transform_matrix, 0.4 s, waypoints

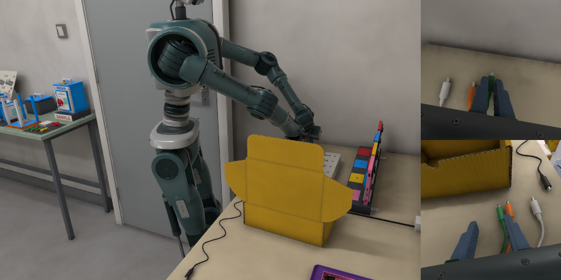R 388 -120 30, -24 -72 -65, -95 31 1, 42. L 531 262 38, 24 61 -75, 91 -42 -5, 10. Base. Camera 281 -1260 676, -13 92 -38, 99 12 -6
right matrix: -0.195 -0.950 -0.242 0.388 -0.616 0.311 -0.724 -0.120 0.763 0.008 -0.646 0.030; gripper: 0.042
left matrix: 0.344 0.908 0.240 0.531 0.671 -0.417 0.613 0.262 0.656 -0.050 -0.753 0.038; gripper: 0.010
base: 0.000 0.000 0.000

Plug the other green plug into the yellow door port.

right matrix: -0.196 -0.951 -0.238 0.387 -0.618 0.308 -0.724 -0.120 0.762 0.006 -0.648 0.019
left matrix: 0.343 0.909 0.235 0.532 0.671 -0.413 0.616 0.262 0.657 -0.053 -0.752 0.038; gripper: 0.000
